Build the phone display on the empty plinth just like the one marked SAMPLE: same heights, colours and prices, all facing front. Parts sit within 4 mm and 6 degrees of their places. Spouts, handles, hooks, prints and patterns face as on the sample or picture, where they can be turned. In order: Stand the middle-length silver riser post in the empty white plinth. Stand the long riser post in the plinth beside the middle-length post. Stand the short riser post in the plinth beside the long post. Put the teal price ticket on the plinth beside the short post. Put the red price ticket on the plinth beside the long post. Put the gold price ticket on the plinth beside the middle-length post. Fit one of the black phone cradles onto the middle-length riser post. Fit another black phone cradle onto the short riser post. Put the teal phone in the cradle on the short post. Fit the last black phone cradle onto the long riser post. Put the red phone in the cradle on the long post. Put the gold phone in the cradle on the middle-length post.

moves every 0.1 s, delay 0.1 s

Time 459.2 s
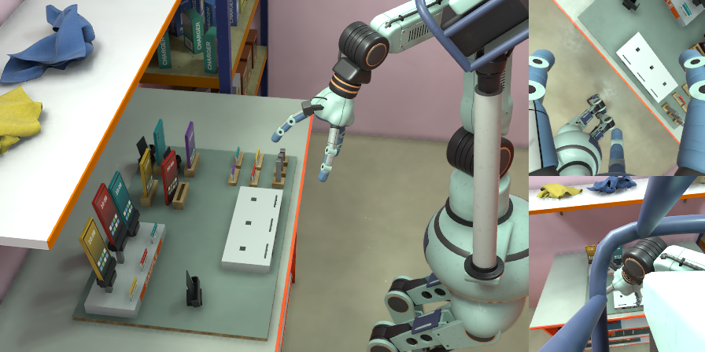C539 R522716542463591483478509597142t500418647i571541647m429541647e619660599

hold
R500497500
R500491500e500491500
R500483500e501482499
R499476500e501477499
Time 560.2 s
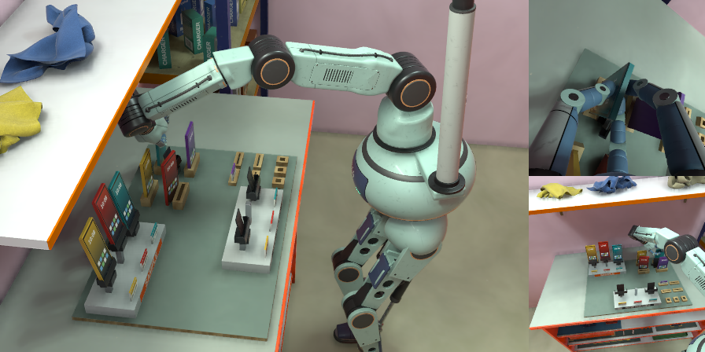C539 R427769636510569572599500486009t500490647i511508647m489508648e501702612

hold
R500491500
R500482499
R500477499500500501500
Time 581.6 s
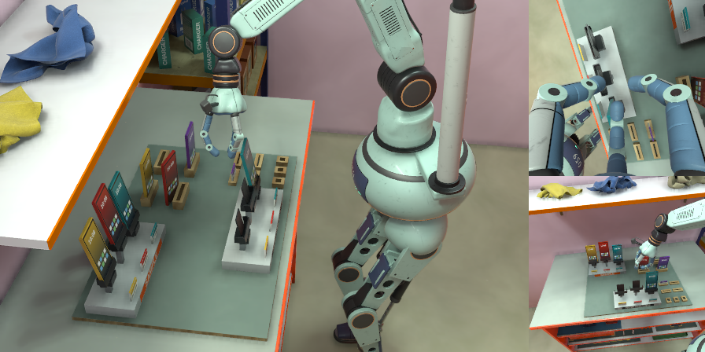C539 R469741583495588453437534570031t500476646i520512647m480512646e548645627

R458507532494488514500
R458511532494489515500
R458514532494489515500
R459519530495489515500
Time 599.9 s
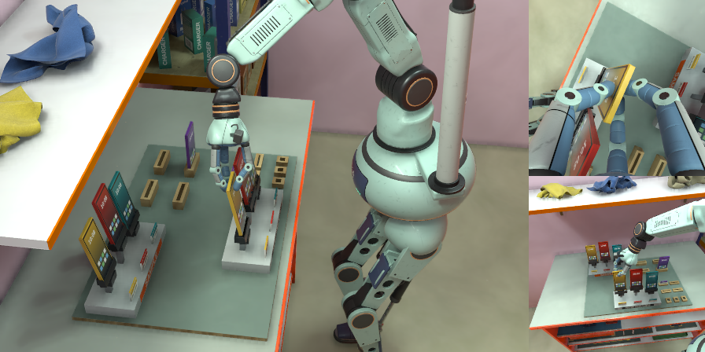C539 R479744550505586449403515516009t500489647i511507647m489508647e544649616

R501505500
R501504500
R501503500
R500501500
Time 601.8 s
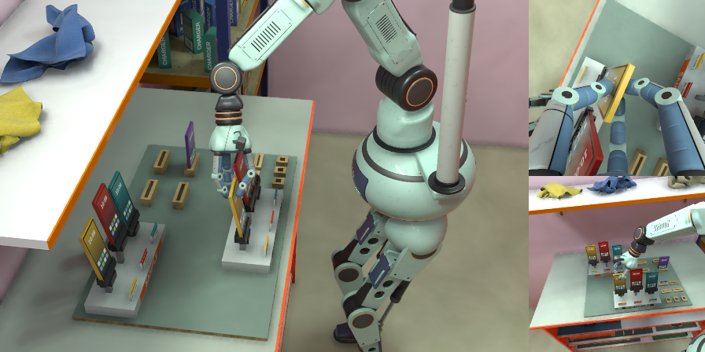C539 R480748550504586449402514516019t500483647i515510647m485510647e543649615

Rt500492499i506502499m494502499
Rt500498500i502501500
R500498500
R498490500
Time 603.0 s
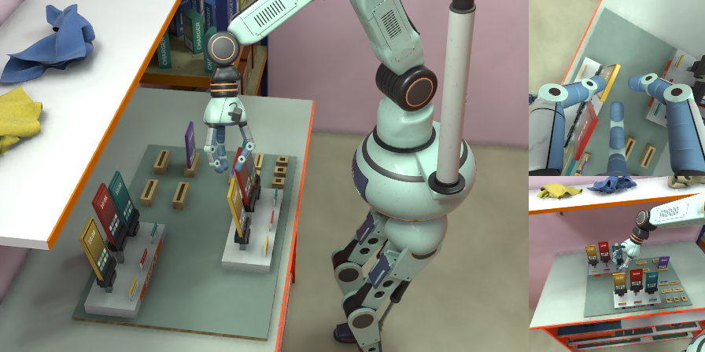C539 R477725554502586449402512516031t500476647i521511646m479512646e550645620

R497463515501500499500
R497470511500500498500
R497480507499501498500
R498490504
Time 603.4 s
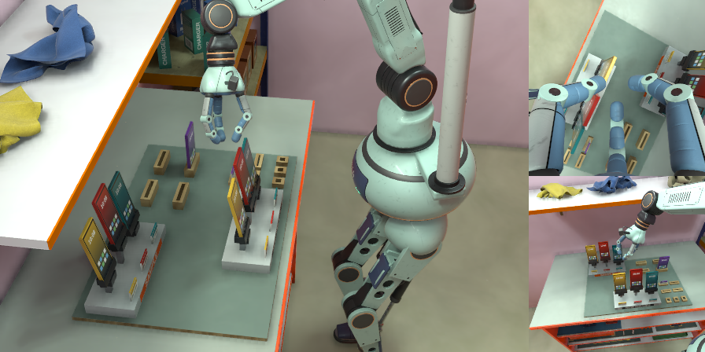C539 R476714559503586449402514517031t500476647i521511646m479512646e552644622

R500497501
hold
hold
hold
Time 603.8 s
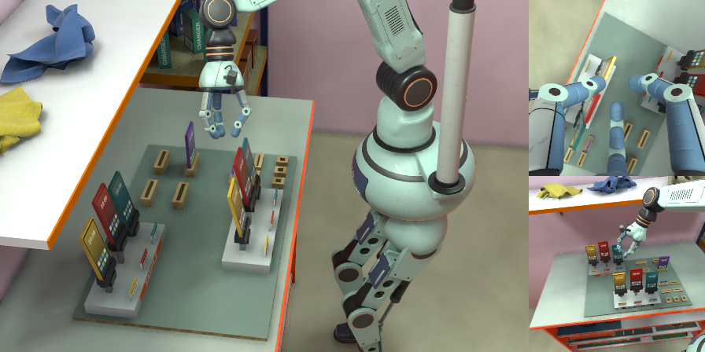C539 R476713559504586449402514517031t500476647i521511646m479512646e553644623

hold
hold
hold
hold
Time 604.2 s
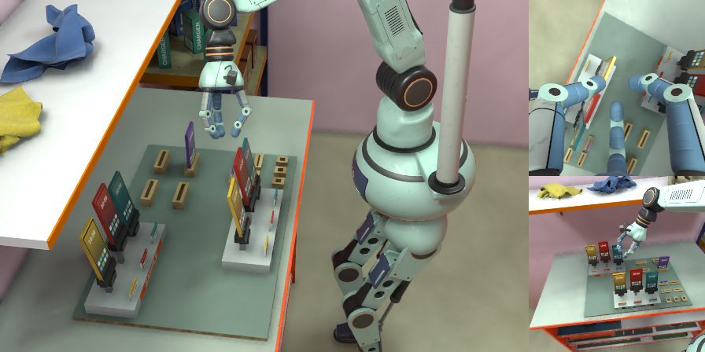C539 R476714559504586449402514517031t500476647i521511646m479512646e553644623

hold
hold
hold
hold
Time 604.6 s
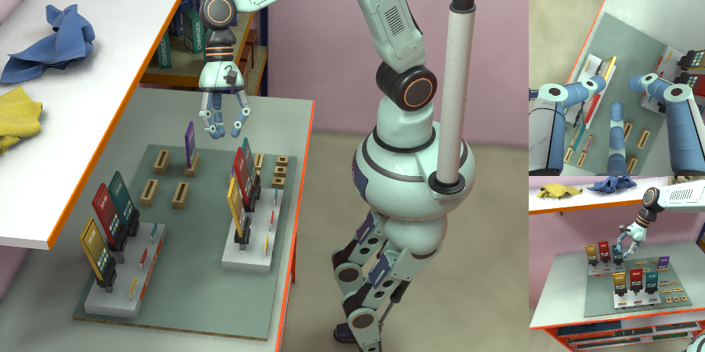C539 R476714559504586449402514517031t500476647i521511646m479512646e553644623

done
